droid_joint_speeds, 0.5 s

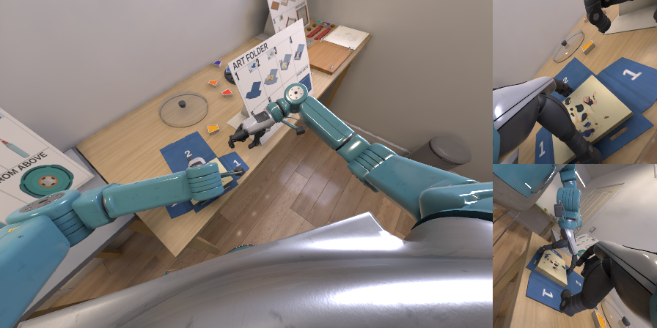R joints 43 29 -33 82 106 -80 -76, 461 -91 84, -8 50 -86, -14 85 51, 37, tips 15 11 114, 15 82 114, 6 44 74. L joints 60 17 -88 114 17 -109 107, 412 46 17, 1 0 -100, -94 -35 -1, 96, tips 15 22 118, 21 -115 119, 4 -115 120. Torso joints 287. Base. Camera 141 -19 526, 49 -14 -86, -27 -96 0

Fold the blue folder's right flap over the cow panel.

[0.00, 0.00, 0.00, 0.00, 0.00, 0.00, 0.00, 0.60, 0.000, 0.000, 0.000, 0.000, 0.000, 0.000, 0.000, 0.000, 0.000, 0.22, -0.02, 0.09, 0.18, 0.27, -0.21, 0.03, 0.00, 0.000, 0.000, 0.000, 0.000, 0.000, 0.000, 0.000, 0.000, 0.000, -0.001, 0.000, 0.000, 0.000]
